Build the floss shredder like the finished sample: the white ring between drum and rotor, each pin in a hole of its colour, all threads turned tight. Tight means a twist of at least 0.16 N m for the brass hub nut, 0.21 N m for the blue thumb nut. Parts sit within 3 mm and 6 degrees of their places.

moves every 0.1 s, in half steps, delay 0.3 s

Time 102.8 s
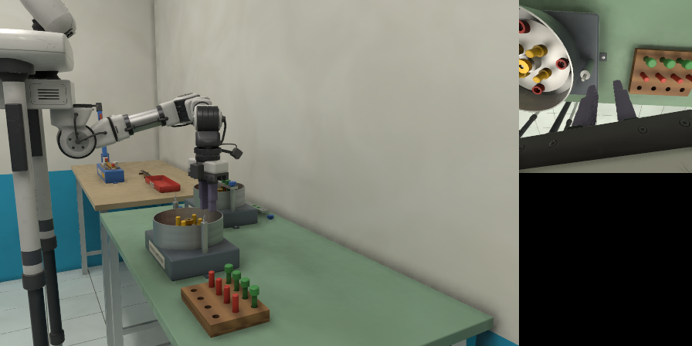C510 R467572509499600501570501428024e441508597

R535524400
R537528402
R537532402499498498500
R536536404
R535544408
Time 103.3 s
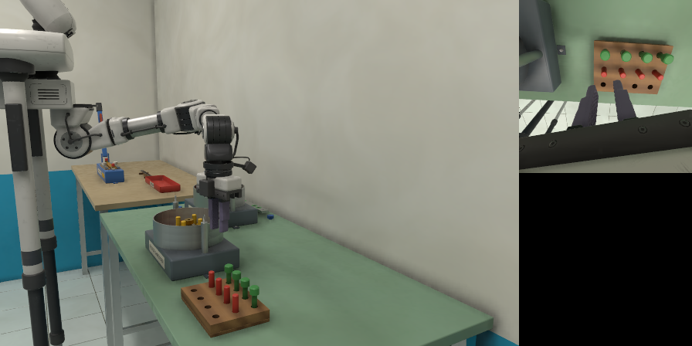C510 R477577483499600501570501429024e448513570

R532550418499500498503
R529558431
R522558450
R513550474
R506534491
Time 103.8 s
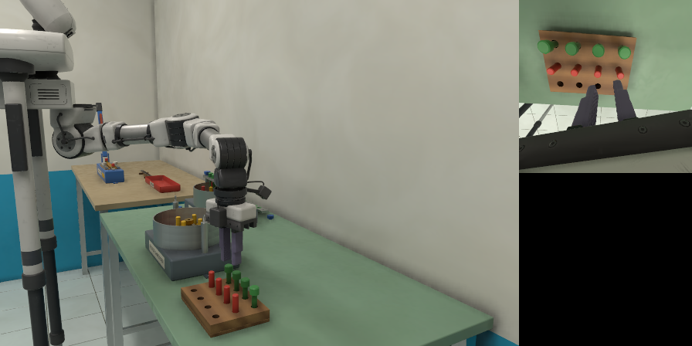C510 R485588459500600500571501430024e447522542

R502516499
hold
hold
R499510502
R498520501
